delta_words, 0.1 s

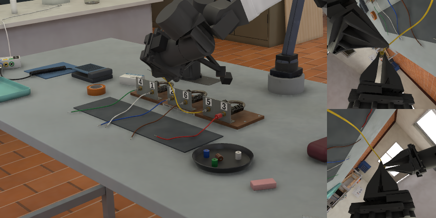R 0 349 1208, -67 30 -68, 43 -58 -69, 0. L -26 331 1193, -67 37 64, -24 71 -66, 11. Camera 1293, -1 33 94, 100 4 0

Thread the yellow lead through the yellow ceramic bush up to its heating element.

R right 0 tipaway 0 L away 1 tipaway 0 close 4
